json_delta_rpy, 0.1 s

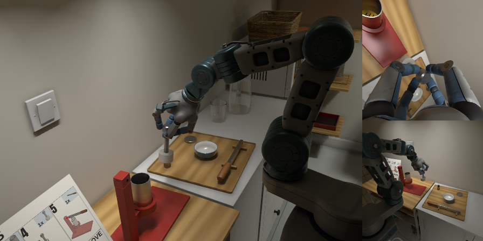R 590 7 252, 59 -2 -81, 39 -87 30, 27, tips 0 -22 157, 24 0 157, 0 24 158, -23 0 156. Camera 20 692 740, 53 -71 -46, -81 -58 -4

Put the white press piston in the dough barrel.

{"arm": {"position": {"x": -3.8, "y": 18.1, "z": 12.2}, "rotation": {"roll": 0.0, "pitch": -0.1, "yaw": 1.6}, "grip": 0.08}}
